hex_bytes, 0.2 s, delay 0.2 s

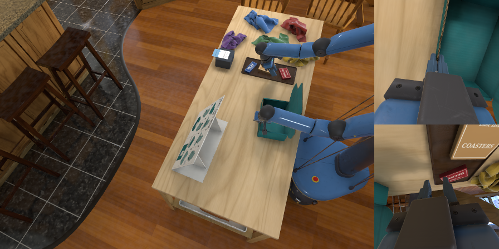R 492 1217 1065, 52 85 -10, 23 -3 97, 30. L 352 1234 707, 8 94 33, 97 0 -25, 6. Base. Camera 1296, -6 87 49, 100 7 0

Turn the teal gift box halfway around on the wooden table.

800800800800800800AE37D284667881D7AB66EFFF800800800
